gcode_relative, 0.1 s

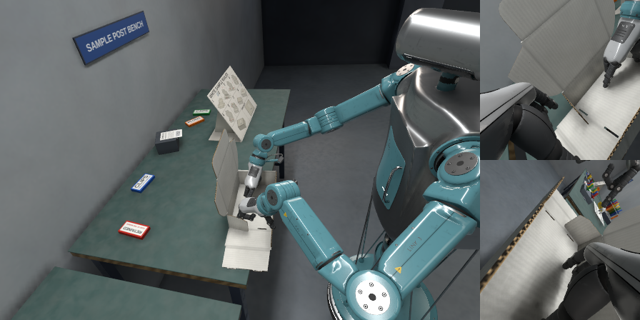R 596 -37 813, 21 -3 -98, 18 98 0, 73, tips 15 -14 122, 15 106 123, 6 43 74. L 531 175 919, -2 -12 -99, -98 21 -1, 72, tips 15 12 123, 16 -105 124, 6 -44 75. Base. Camera 380 718 1604, 24 -75 -61, -97 -23 -10

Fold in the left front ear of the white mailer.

T1 G91 G1 X-0.4 Y-0.1 Z-0.3 A0.0 B0.0 C0.0 S70.9
T2 G91 G1 X-2.5 Y2.5 Z-0.7 A-1.9 B0.3 C4.3 S71.5
